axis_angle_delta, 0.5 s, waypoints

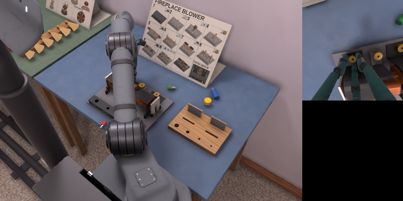R 483 480 43, -1 0 -100, 49 -87 -1, 31. Base. Camera -145 -198 940, 49 43 -76, 63 -78 -3

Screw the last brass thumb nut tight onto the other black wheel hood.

position: 0.0 0.0 1.0; rotation: 0.01 -0.01 1.00 52.0
base: 0.0 0.1 0.0
